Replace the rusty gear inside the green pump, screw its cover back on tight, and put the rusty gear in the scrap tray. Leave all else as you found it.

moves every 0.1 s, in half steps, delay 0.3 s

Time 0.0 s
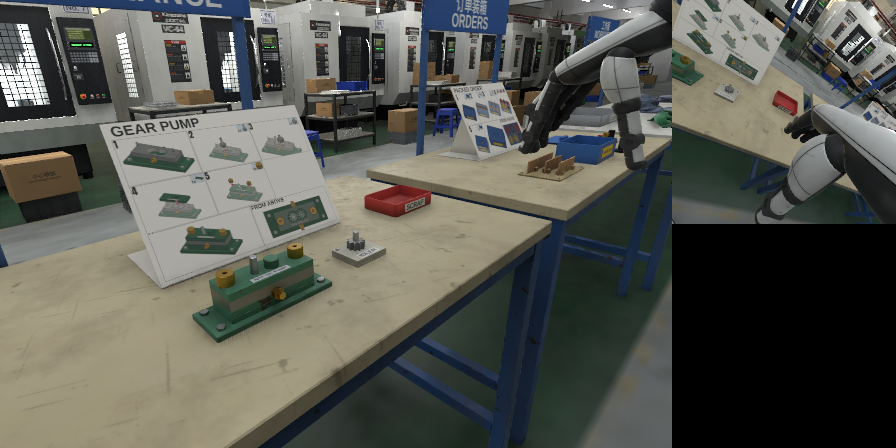C521 R590534407500600500448500585136t521485675i530648677m506649678r482650673l460647646e602440283

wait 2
Ri501500500m501500500r500485502l500497502
Ri503500500m502500500r501441491l502469509
Rm503500500r502416458l509424494
Ri503501500r503428424l511413455
Rr501466433l506444432
Rr501493463l502483450
R500500500r501500491l501500480
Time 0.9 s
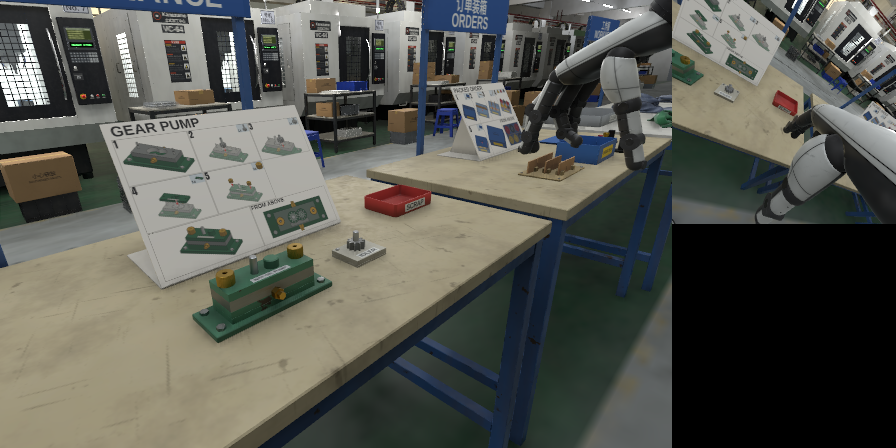C521 R590534407500600500448500585136t521485675i533648677m508649678r484575648l466591651e602440283

Ri500499500r501500497l501501494
R495500502t500506502i500494501m500494500l501501495
R488500503500502500500t500511502i500489501m500488500
R472500509500504500500t500511501i500492499m500488500
R455500516500506500500t500511500i500496498m500488500
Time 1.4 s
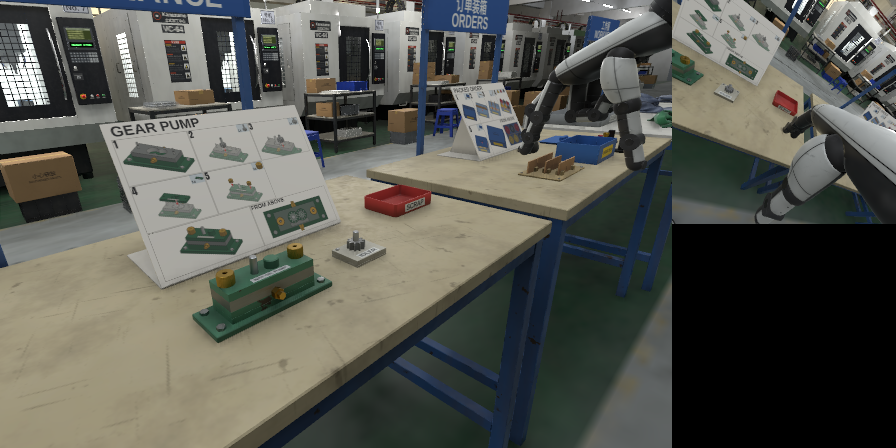C521 R589534407500600500448500585136t521484675i534645678m509649678r486557594l470555587e602440283

R439502522500508500500t500509499i500495498m500488500
R429502524500510500500t500511500i500490500m500488500
R423502523502510501500t500512500i500488500m500488500
R420502520502510501500t500512500i500487500m500488500
R419504513502510501500t500511500i500488500m500488500
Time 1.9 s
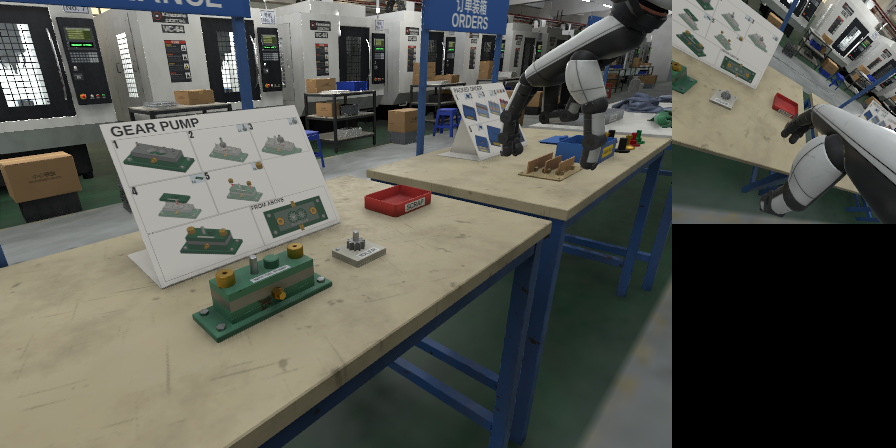C521 R578534411500600499453501588108t522502677i533632678m509630678r486557594l470555585e603439286

R417504508504512502500t500510500i500488500m500488500
R419504504504512502500t500510500i500488500m500488500
R418504501502510501500t500510500i500488500m500489500
R418506497501510503500t500509500i500495500m500495500
R419506493501510503500t500502500i501500500m501500500
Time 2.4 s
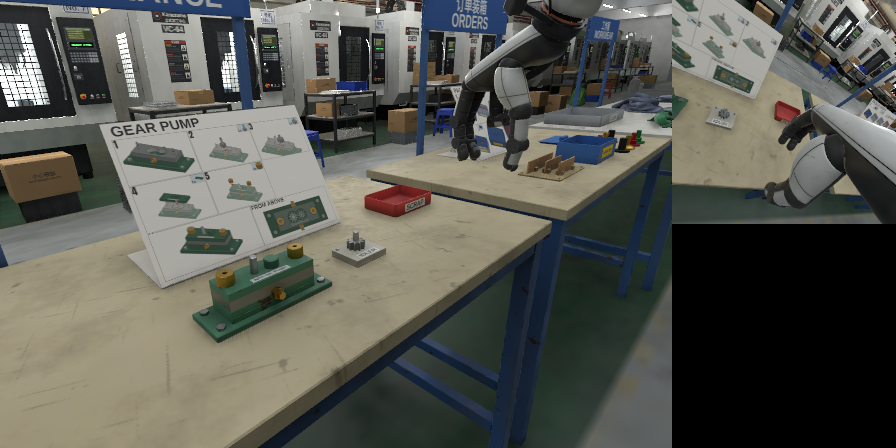C521 R556536416501600500463501593072t522519677i533612678m509611678r486557594l470555585e602439293

R421506490502510501500t501512498i500493499m500493498r500500498l500500498
R420506487502510501500t500501500i500497500m500499500r500501500l500500499
R421506485501510503500t500506499i499497499m500497499
R421506481499510502500t501521495i499490498m500491497r500501498l501501498
R422506479500510500500t499499500i500501500m500501500r500500501l501500501
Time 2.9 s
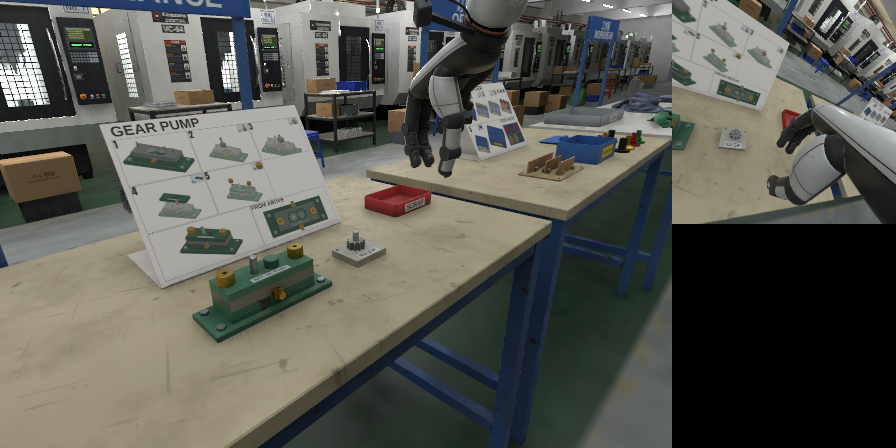C521 R533538415501600500473500596048t522531676i534602678m509601677r486557593l470555584e597440300

R422508477500508500500
R424508473499508502500
R425508472501510503500t500495501m500503501
R426508470502510501500
R427508468500508500500
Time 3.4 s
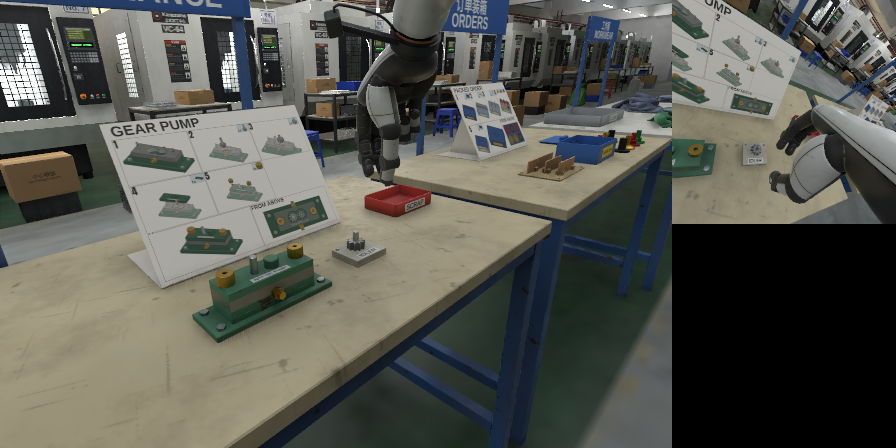C521 R511540409501600500482500598046t521533676i533601678m509601677r486557594l470555585e589442306

R430508465499508502500
R430508461499510502500
R432510462500510500500
R437512464500508500500
R452518471499506502500
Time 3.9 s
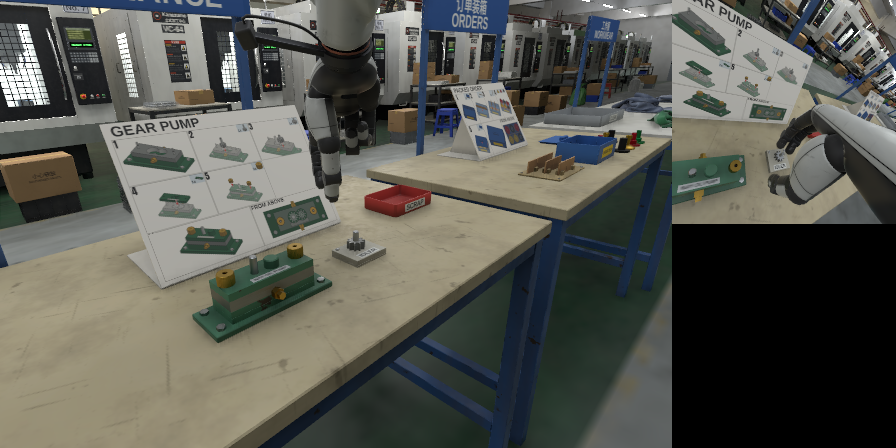C521 R490542401500600500492500600050t521531676i533602678m509602678r486557594l470555585e578445310

R469522481
R484524488500502500500
R496520494
R501512498499500502500
R504506502
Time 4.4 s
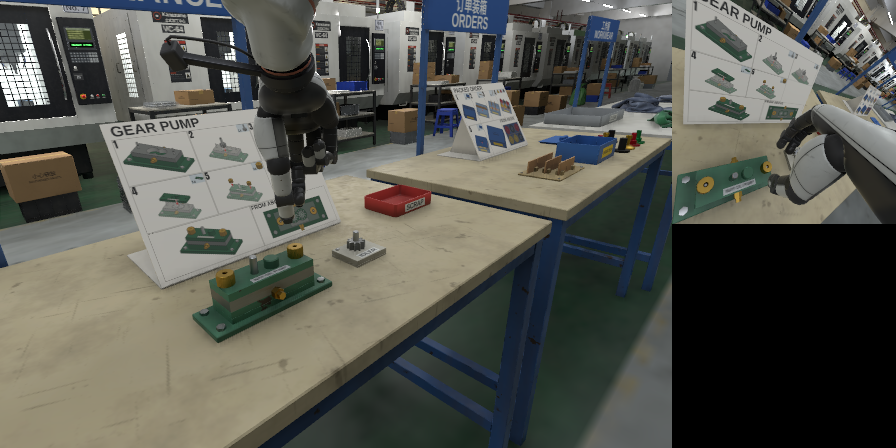C521 R476548394501600500498500600050t521531676i533602678m509602678r486557594l470555585e567449311

hold
R503500499
hold
hold
hold
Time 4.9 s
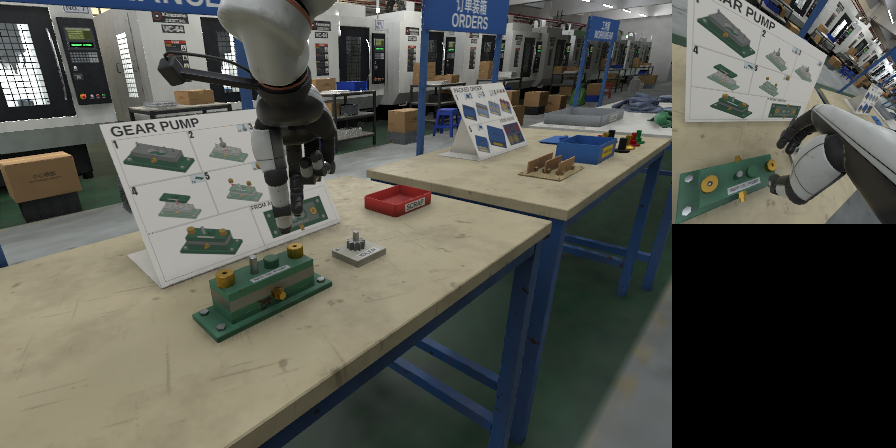C521 R475551393500600500498500600050t521531676i533602678m509602678r486557594l470555585e565450312

hold
hold
R505494498
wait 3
R505504503t500503500i500498500m500497500
R507510503t500505500i500496500m500495500
R508522506
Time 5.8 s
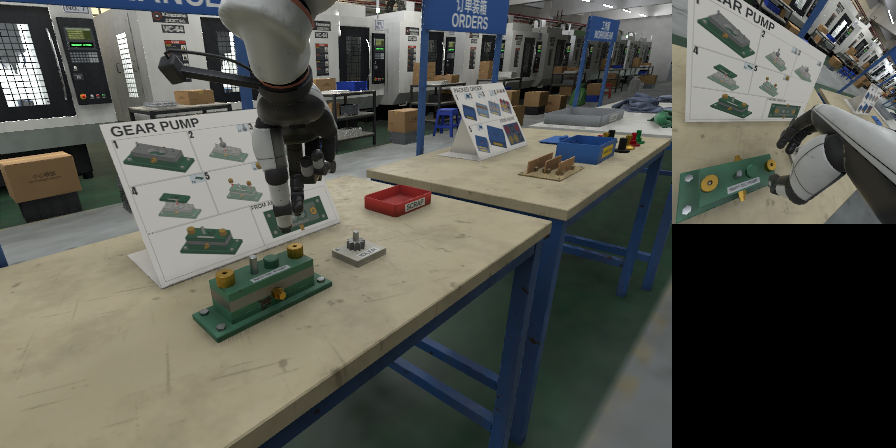C521 R476550393500600500498500600050t521531676i533602678m509602678r486557594l470555585e565450312

R507532508t500504500i500496500m500495500
R507540508t500503500i500496500m500495500
R506538507t500503500
R505534504t500499500i500501500m500499500
R504524500t500507499i500498500m500497499r500500498l500500498
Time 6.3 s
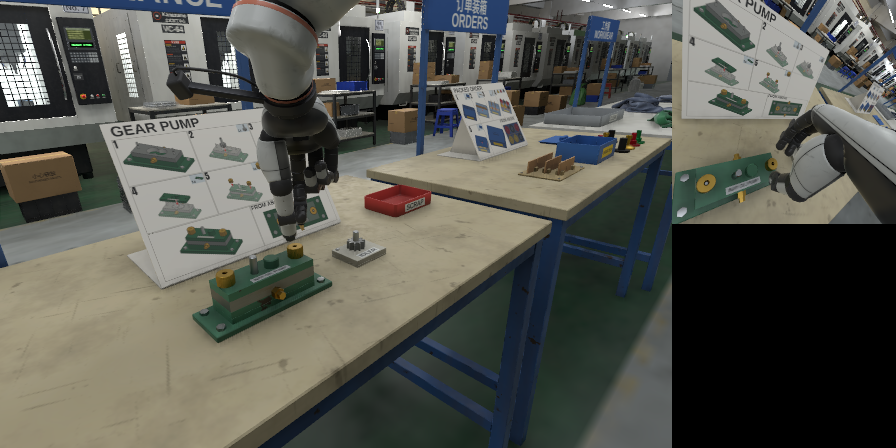C521 R477555394500600500498500600040t521536676i533597678m509597678r486557594l470555585e564451313

R504512500t500501500i500499500m500498500r500499500l500500499
R503506499t500503500i500496500m500496500l500501500
Rt500502501i500496501m500496501r500500501l500500501
Ri500496500m500496500
Rt500504500i500495500m500495500
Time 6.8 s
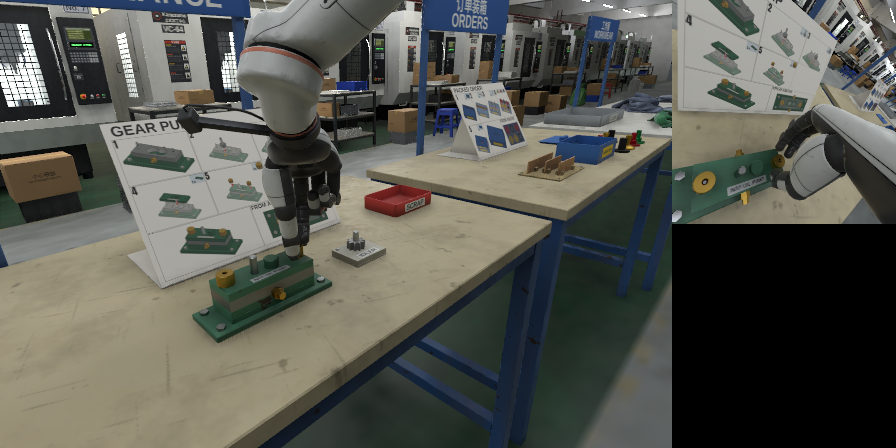C521 R477564395500600500498500600031t522541676i533594678m509592677r486557593l470555584e562453315

Rt500505500i500494500m500495500
Rt500505500m501500500
Rt500504500i500499500m500501499
Rt500502500m500501499
Rt501512496i499491497m499491497r500500498l501500498
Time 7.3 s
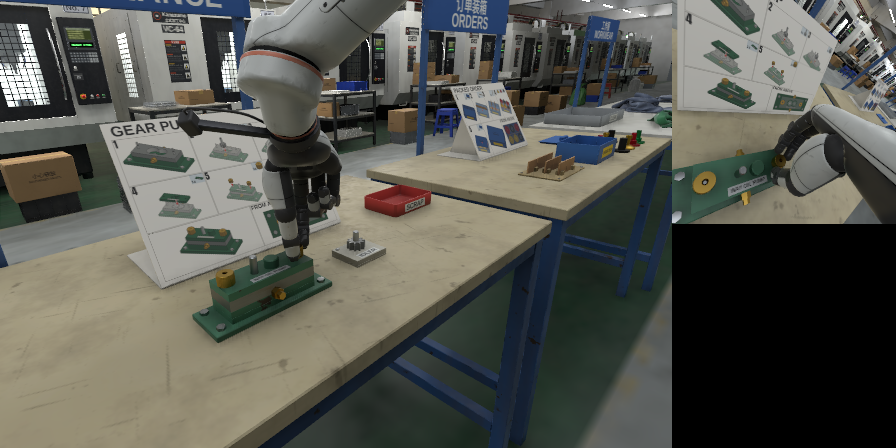C521 R477564396500600500498500600022t522544677i534588678m509587678r486557594l469555585e562453315

Rt502522492i498486495m499486495r500500496l501501496
Rt502523492i498485495m499486495r500500496
R503498499500498500500t502528490i497484495m499485494r500500496l501501496
R503498499500490500500t503533487i496481494m499483493r500500496l501501497
R504498500500480500500t503534486i496481493m500482492r500500496l501501497
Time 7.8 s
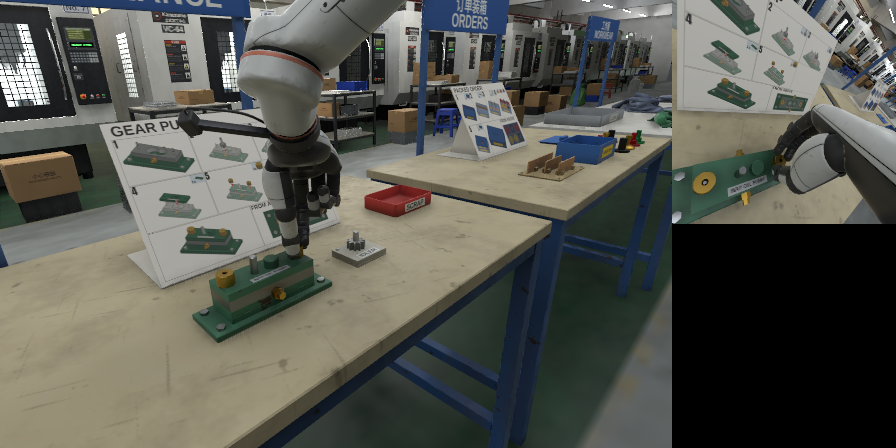C521 R477564396500600500498500600015t522549676i534586678m509585678r486557591l470556582e562453315

R505498498500462500500t504536485i496480493m500482492r500501496l500501497
R505498498499448502500t504539482i496478491m500480490r500501496l500501497
R505500498499444502500t504540482i496477491r500501496l500501497
R505500498499446502500m498479490r499501496l500501497
R504500500499452502500l500501497
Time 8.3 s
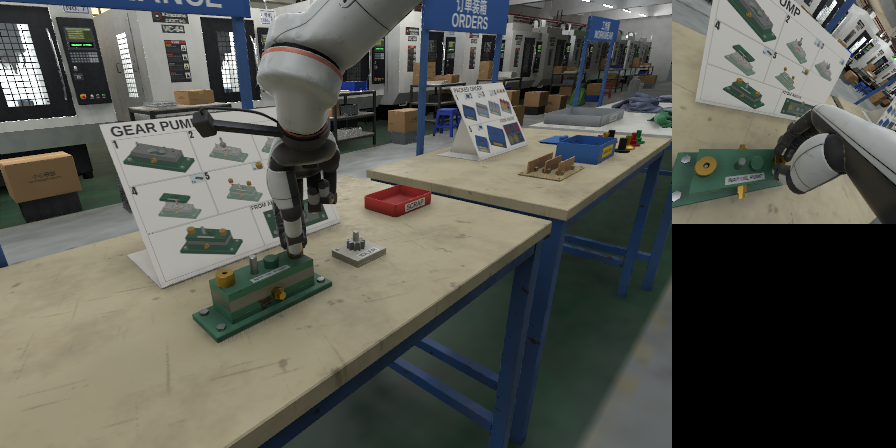C521 R477564396501600500477500597014t522550676i534585678m509585678r486557586l470558577e565451315

R504500500499460502500r499502498
R504500500501466503500
R506508501499468502500t503529486i497485493m501481490r500502499
R506508501499470502500
R506508501499470502500t504530486r500502499
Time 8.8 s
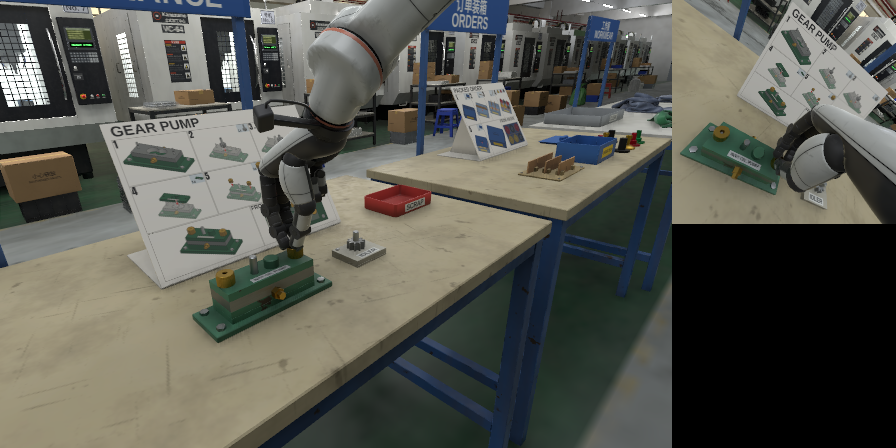C521 R477563395501600500436500577001t522559673i533579676m507583678r486559581l469559573e571449316

R506508501500470500500
R504508500500472500500
R504508502499476502500
R504508502497482501500
R504508502500490500500
